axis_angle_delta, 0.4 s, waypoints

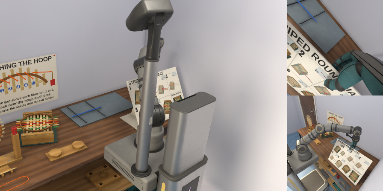R 417 -341 250, -48 0 -88, 88 1 -48, 31, tips 13 18 104, 18 61 105, 4 62 105. Base. Camera -763 869 990, 64 -62 -46, -67 -74 8

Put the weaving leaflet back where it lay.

position: -0.7 -0.8 -1.2; rotation: -0.99 -0.12 0.01 0.2; gripper: 3.3; thumb: 0.0 -0.1 0.0; index: 0.0 0.1 0.0; middle: 0.0 -0.1 0.0
base: 0.0 0.0 0.0
